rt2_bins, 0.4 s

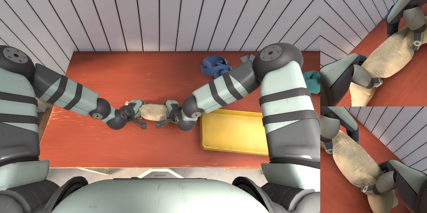R 426 -27 870, 7 22 -97, 99 8 9, 44, tips 14 10 105, 18 67 105, 4 67 105, -11 66 102. L 430 84 869, 7 -21 -97, -98 17 -11, 31, tips 14 -20 103, 18 -62 104, 3 -65 105, -11 -64 103. Base. Head 0 62. Camera 118 0 1515, 47 0 -88, 0 -100 0

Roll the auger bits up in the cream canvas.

0 128 128 128 128 128 128 199 127 127 127 128 124 127 128 122 128 128 120 128 128 128 127 128 128 128 217 128 133 130 128 128 128 128 130 128 128 130 128 128 128 128 128 128
